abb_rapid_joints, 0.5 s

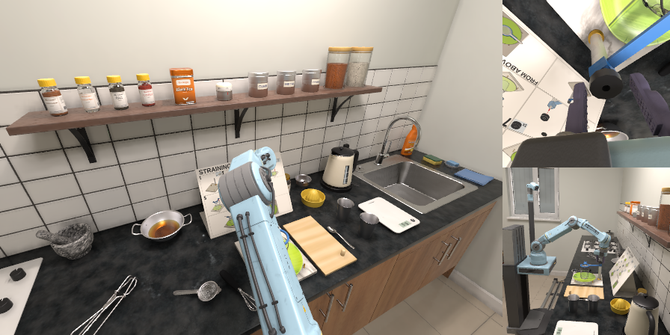R joints 0 52 -39 70 9 81 56, 656 -202 177, 1 0 -100, -88 47 -1, 46. Torso joints 575. Base. Camera 22 145 731, 79 -38 -48, -43 -90 0
MoveAbsJ [-0.3,51.7,-38.8,69.7,9.0,81.4,55.9], vmax, fine, tool0;
g_MoveTo 45.8;
Set_torso [575.5];
Set_base [0.0,0.0,0.0];

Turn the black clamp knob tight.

MoveAbsJ [5.6,46.8,-21.5,72.4,-3.3,74.8,5.6], vmax, fine, tool0;
Set_base [0.0,0.1,0.0];
